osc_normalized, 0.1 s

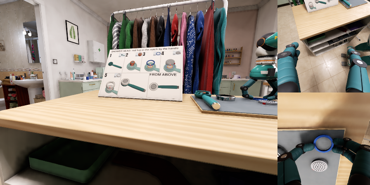R 158 -791 871, 1 0 -100, -85 -52 -1, 42, tips 0 -32 130, 12 29 130, -12 28 130. L 505 188 1088, 10 -75 -66, -100 -7 -6, 126, tips 0 75 145, 12 -74 147, -12 -74 147. Base. Head -45 9. Camera 163 -66 983, 70 -70 -16, -71 -71 0

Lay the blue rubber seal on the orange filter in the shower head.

[0.006, 0.006, 0.052, 0.000, 0.000, 0.000, 0.58, 0.000, 0.000, 0.000, 0.000, 0.000, 0.000, 0.000, 0.000, 0.000, 0.000, 0.000, 0.000, 0.000, 0.000, 0.000, -1.00, 0.000, 0.000, 0.000, 0.000, 0.000, 0.000, 0.000, 0.000, 0.000, 0.000, 0.000, 0.000, 0.000, 0.000]
